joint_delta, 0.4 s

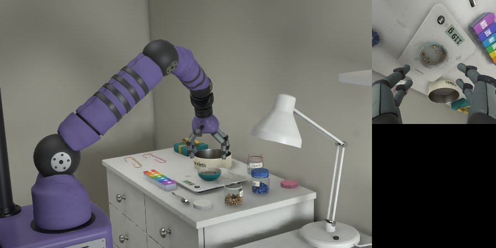R joints 6 49 44 82 -36 47 -90, 643 244 933, 20 19 -96, -70 71 -1, 95, tips 18 -55 147, 18 55 147, -18 56 147, -18 -55 147. Torso joints 522. Camera -265 -1308 1426, 46 86 -21, 88 -48 -4

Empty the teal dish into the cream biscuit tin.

R523505514507503527444501t500500500i500500500m500500500r500500500
